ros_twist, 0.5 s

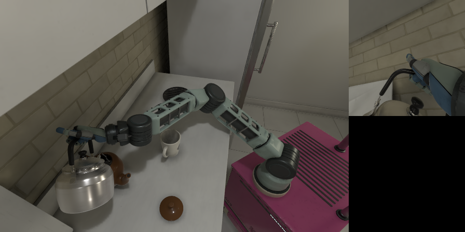R 1076 -291 291, 91 31 -26, 40 -72 57, 0, tips 46 84 65, 18 32 50, 4 33 45, -10 32 39, -23 30 43. Camera 951 129 700, -34 -65 -68, -87 49 -3

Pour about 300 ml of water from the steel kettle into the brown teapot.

twist: {linear: {x: 0.014, y: 0.039, z: -0.008}, angular: {x: -0.32, y: 0.11, z: 0.00}}
gripper: {position: 0.000}
thumb: {thumb_x: 0.000, thumb_y: 0.000, thumb_z: 0.000}
index: {index_x: 0.000, index_y: 0.000, index_z: 0.000}
middle: {middle_x: 0.000, middle_y: 0.000, middle_z: 0.000}
ring: {ring_x: 0.000, ring_y: 0.000, ring_z: 0.000}
little: {little_x: 0.000, little_y: 0.000, little_z: 0.000}
